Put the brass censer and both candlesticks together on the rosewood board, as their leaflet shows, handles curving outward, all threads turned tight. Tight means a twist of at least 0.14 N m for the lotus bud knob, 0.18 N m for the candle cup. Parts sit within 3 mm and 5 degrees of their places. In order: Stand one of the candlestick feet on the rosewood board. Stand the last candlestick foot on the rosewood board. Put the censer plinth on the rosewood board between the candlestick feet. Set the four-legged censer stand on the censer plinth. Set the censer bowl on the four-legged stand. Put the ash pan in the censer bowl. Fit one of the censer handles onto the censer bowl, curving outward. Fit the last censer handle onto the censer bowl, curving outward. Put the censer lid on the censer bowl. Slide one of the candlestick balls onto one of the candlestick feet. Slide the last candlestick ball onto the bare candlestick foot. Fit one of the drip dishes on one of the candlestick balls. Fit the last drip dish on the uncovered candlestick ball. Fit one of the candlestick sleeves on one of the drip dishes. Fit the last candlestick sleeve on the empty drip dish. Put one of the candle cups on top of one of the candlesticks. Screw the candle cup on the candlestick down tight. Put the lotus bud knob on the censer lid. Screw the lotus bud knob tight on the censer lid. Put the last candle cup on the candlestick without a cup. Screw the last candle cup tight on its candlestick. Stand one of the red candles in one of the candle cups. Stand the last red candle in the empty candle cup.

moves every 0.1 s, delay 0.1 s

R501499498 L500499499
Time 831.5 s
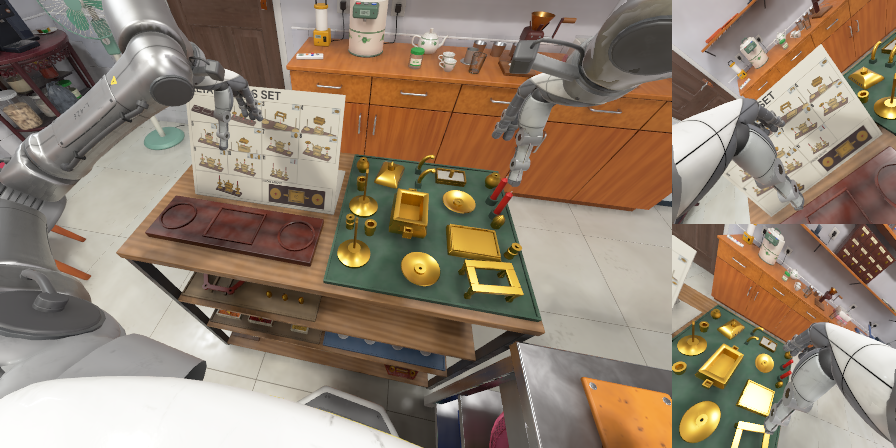C550 R571562339500600500531500595104t509490633i525612635m507613635r489613631e639531276 L452576381500600500470500405104t509510633i525388635m506387635r489387631e378572318

R501497499 L500496499
R500491499e500493501 L501490498e502492502
R500483498e500484501 L501483498e501484501
R500476498e500478501 L500476498e501478501
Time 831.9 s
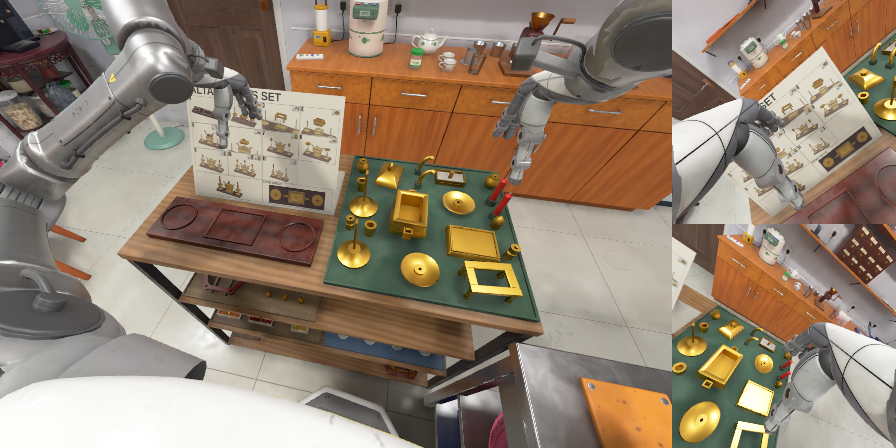C550 R571562339500600500531500595104t509490633i525612635m507613635r489613631e639531276 L452576381500600500469500405104t509510633i525388635m506387635r489387631e378573318

R500472498e499476501 L500471498e502475503
R500473499e499477501 L501472499e502476503
R501476499e500479500 L501476499e502478502
R501478499e500480500 L500478499e501479501
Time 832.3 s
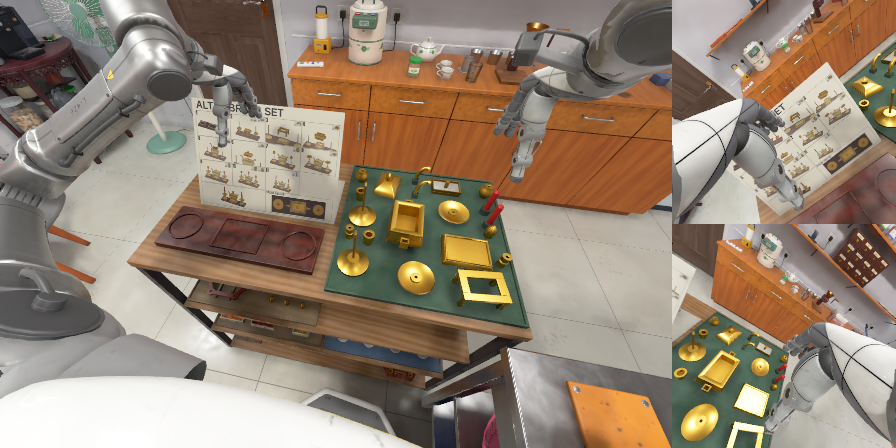C550 R571560339500600500531500595104t509490633i525612635m507613635r489613631e639531277 L452575381500600500469500405104t509510633i525388635m506387635r489387631e379572319

R501479498e500481500 L500479498e501480501
R500480498e500482501 L500480498e502482501
R500483498e500483501 L501482498e502483500
R500489498e501488500 L501488499e501488500
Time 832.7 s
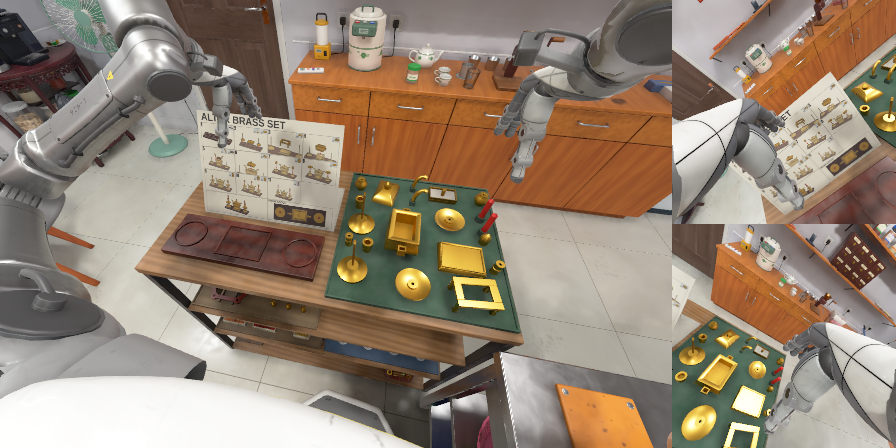C550 R571561339500600500531500595104t509490633i525612635m507613635r489613631e639531276 L452575381500600500470500405104t509510633i525388635m506387635r489387631e378572319

hold
hold
R501499500
hold
